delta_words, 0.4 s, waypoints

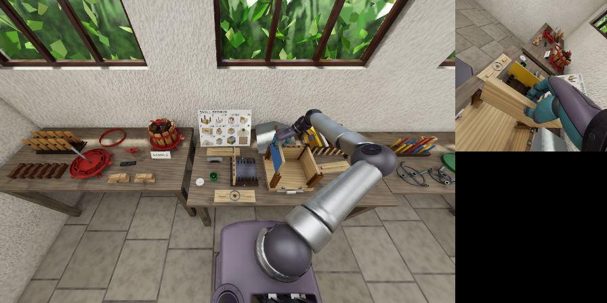R 302 683 566, 1 100 0, -100 1 0, 11, tips 14 33 125, 24 59 125, 6 59 125, -10 43 56, -21 39 53. Base. Head 0 52. Camera 1759, 0 79 61, 100 0 0

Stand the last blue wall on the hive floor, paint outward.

R left 1 down 86 tipleft 1 close 11t501519494i498492497m500491496r500500500l501500500 B500500500
